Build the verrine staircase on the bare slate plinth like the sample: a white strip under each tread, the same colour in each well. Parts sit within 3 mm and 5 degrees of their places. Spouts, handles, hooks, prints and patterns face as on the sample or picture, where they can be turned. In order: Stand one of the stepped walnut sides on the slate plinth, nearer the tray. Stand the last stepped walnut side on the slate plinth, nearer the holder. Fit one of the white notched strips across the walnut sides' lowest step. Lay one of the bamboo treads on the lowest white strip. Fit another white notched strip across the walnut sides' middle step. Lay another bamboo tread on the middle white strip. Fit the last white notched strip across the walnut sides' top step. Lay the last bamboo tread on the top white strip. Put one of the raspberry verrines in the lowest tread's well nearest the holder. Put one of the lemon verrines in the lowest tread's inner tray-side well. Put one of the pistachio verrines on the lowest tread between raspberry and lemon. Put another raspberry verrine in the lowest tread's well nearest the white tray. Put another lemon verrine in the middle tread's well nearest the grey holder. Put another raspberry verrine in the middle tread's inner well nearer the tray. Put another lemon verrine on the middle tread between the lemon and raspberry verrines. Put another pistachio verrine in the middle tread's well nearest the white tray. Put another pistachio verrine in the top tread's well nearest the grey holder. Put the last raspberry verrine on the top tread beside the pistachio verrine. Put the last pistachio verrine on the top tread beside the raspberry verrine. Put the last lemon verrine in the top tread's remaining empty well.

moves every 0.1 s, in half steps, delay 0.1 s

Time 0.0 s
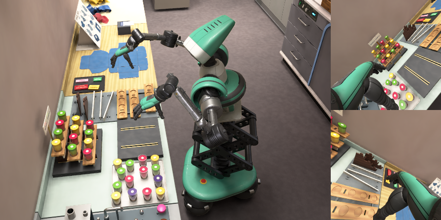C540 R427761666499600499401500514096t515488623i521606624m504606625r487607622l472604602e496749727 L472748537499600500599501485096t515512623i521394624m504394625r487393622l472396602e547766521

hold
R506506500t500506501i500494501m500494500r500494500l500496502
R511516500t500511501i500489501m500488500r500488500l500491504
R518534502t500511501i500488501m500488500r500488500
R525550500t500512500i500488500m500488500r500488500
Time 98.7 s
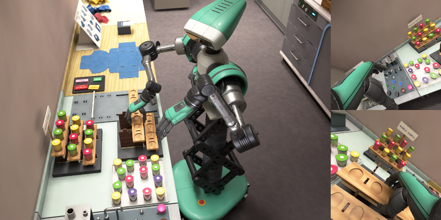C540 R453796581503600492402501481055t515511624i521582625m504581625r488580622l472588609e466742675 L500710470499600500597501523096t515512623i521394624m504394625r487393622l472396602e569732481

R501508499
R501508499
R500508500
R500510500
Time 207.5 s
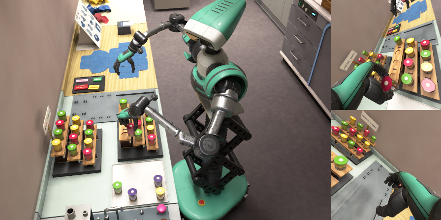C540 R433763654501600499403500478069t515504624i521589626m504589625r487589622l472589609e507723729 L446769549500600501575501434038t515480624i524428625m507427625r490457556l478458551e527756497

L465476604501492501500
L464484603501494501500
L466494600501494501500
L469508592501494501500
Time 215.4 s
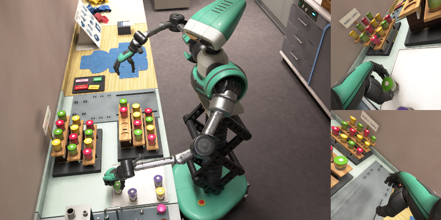C540 R433763654501600499403500478069t515504624i521589626m504589625r487589622l472589609e507723729 L434814490500600501580500441039t515481625i524428626m506427625r490459565l479461559e530760499

L499480501t501488498i499507499m500507499r500500497l501499497e504488490
L500458503r500500497l501499497e506482486
L500434508t500488498
L501418516m500506498r500500497l500500498
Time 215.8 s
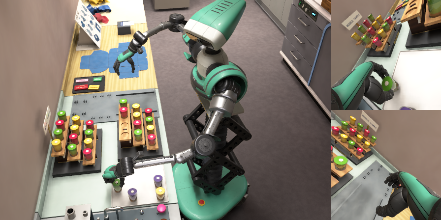C540 R433763654501600499403500478069t515504624i521589626m504589625r487589622l472589609e507723729 L434806491500600501580500441037t515480624i524428626m506428626r490459561l479460555e531757496

R501500501 L501410527i500506499r500500497l500500498
L501410538
L499418554r500499497l500499498
L501426566
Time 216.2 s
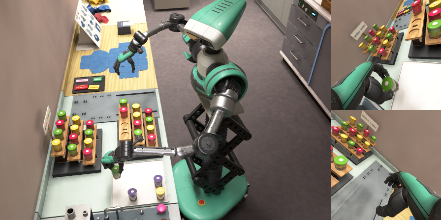C540 R433763654501600499403500478069t515504624i521589626m504589625r487589622l472589609e507723729 L434790497500600501580500441037t515480624i524428626m506428625r491460558l479460553e532754494

L501436578
L502448588r499499499l500499499
L502462596
L500470600
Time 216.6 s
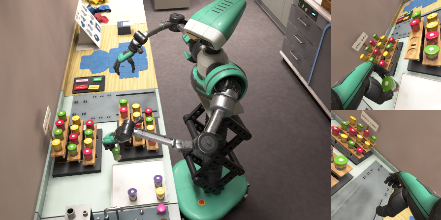C540 R433763654501600499403500478069t515504624i521589626m504589625r487589622l472589609e507723729 L434777514500600500580500440037t515480624i524428626m506428625r490458556l478459551e532753493

L500478603
L500482606e477504514
L502486608
L502490608
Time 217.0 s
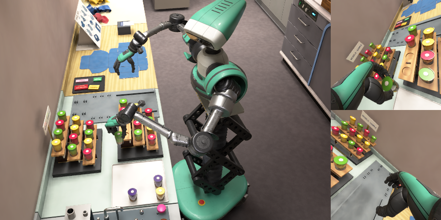C540 R433763654501600499403500478069t515504624i521589626m504589625r487589622l472589609e507723729 L435773539500600501580500440037t515480624i524428626m506428625r490458556l478458551e526754497

L502494608
L502496608
L502502602501502501500
L500508589
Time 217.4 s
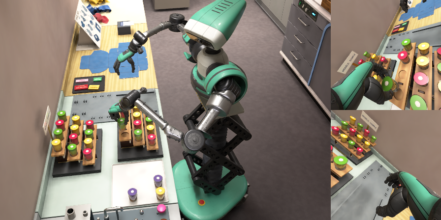C540 R433763654501600499403500478069t515504624i521589626m504589625r487589622l472589609e507723729 L435772562500600501580500440037t515480624i524428626m506428625r490458556l478458551e519757504

L501512561
L500512531
L500510511
L500506503
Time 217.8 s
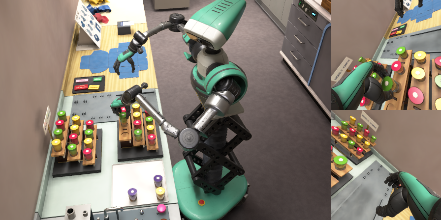C540 R433763654501600499403500478069t515504624i521589626m504589625r487589622l472589609e507723729 L436775571500600501580501440037t515480624i524428626m506428625r490458556l478458551e516759508

L501504499
hold
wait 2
L501500501
L501502501
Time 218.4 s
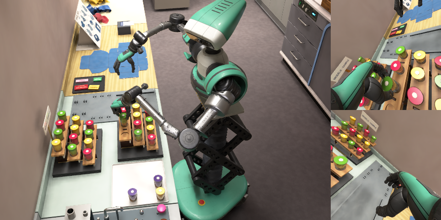C540 R433763654501600499403500478069t515504624i521589626m504589625r487589622l472589609e507723729 L436776571500600501580501440037t515480624i524428626m506428625r490458556l478458551e516759508

L503504500
L503506500
L501506499
L500506500
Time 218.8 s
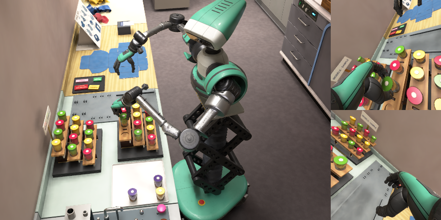C540 R433763654501600499403500478069t515504624i521589626m504589625r487589622l472589609e507723729 L436777571500600501580501440037t515480624i524428626m506428625r490458556l478458551e517760508

L500506500
L501508501
L500508500
L500506500
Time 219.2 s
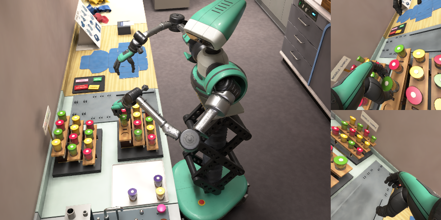C540 R433763654501600499403500478069t515504624i521589626m504589625r487589622l472589609e507723729 L436779571500600501580501440037t515480624i524428626m506428625r490458556l478458551e517760508

L501504499
Lt502488498r500499499
hold
hold
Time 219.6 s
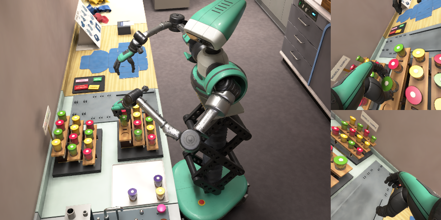C540 R433763654501600499403500478069t515504624i521589626m504589625r487589622l472589609e507723729 L436779571500600501580501440037t515480624i524428626m506428625r490458556l478458551e518760508

Lt500494499i499503499m500503499
L500500500t499500500i500501500m500500501r500501500
Lt500501500i500499500m500499500
L500496500t500501500i500498500m500498500
L500480500t500502500i500497500m500498500
L501464499t500503500i500497500m500497500
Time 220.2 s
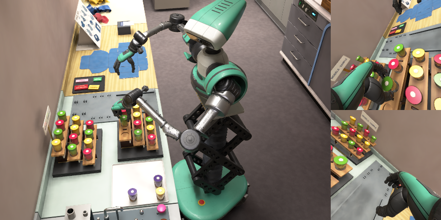C540 R433763654501600499403500478069t515504624i521589626m504589625r487589622l472589609e507723729 L436778571500600501580501440042t515483625i524426626m506425626r490458556l478458551e517760508

L504460496t500506500i500494500m500495500r500501502l500501503
L507468490t500503500r500501506
L514476475r500501505l500502506
L523482458500502500500
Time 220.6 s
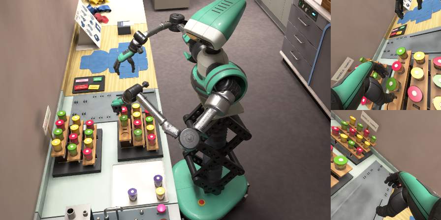C540 R433763655501600499403500478069t515504624i521589626m504589625r487589622l472589609e507723729 L438771568500600501580501440051t515487625i524420626m506421626r490460561l478460554e517757506

L536496434r500499504l500500503
L546506416499504499500l501500502
L552518407499504499500i499500500
L552526407500504500500r500500502
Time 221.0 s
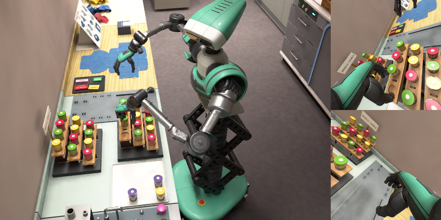C540 R433763654501600499403500478069t515504624i521589626m504589625r487589622l472589609e507723729 L446772552500600501578501438051t515487625i524420626m506420626r490459564l479461558e530756496

L552532407500504500500l500500501
L552536407500506497500r500501501e594472459
L552536407r500501501
L550538409499504499500
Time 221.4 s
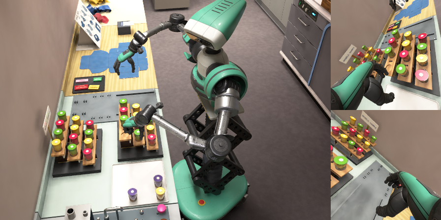C540 R433763654501600499403500478069t515504624i521589626m504589625r487589622l472589609e507723729 L457779531500600501576501435052t515487625i523420626m506420626r490460566l478461559e550751487

L550538409500504500500
L552538407500504500500
L553538409499504499500
L552540410500504497500
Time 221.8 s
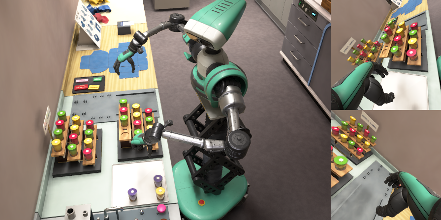C540 R433763654501600499403500478069t515504624i521589626m504589625r487589622l472589609e507723729 L467787512499600500574501433052t515487625i523420626m506420626r490460566l478461559e566739482

L550542409501504499500
L550544409500504500500
L550546411
L548548417499504499500
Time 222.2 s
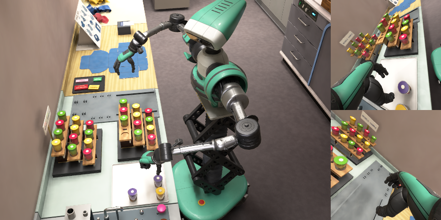C540 R433763654501600499403500478069t515504624i521589626m504589625r487589622l472589609e507723729 L477796492499600500573500431052t515487625i523420626m506420626r490460566l478461559e572722481

L539546434
L526542455500504500500
L514528478
L506516492
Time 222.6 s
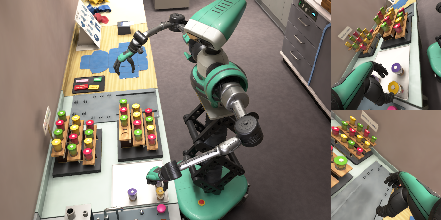C540 R433763654501600499403500478069t515504624i521589626m504589625r487589622l472589609e507723729 L483805481500600500571500429051t515487625i523420626m506420626r490460566l478461559e572724481

L501506499
hold
hold
L501510501
L501522501
